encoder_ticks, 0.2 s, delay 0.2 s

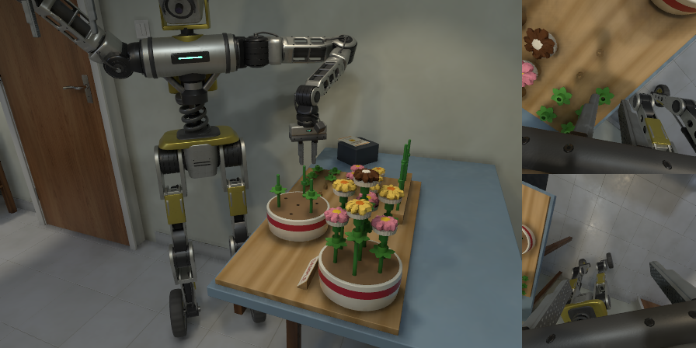R joints -25 141 52 81 -46 107 -148, 401 -268 552, 0 0 -100, 0 -100 0, 110. L joints 86 88 -114 133 -110 70 42, 271 333 124, 0 0 -100, -10 -99 0, 28. Torso joints 474. Base. Camera 1354 -16 572, -90 16 -40, 19 98 -4
1762,3650,2640,2966,1524,3271,360,110,3021,3050,756,3556,795,2844,2529,28,474,0,0,2048

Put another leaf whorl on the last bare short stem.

1762,3650,2639,2967,1524,3270,360,110,2928,3058,694,3538,676,2734,2558,28,474,0,0,2048
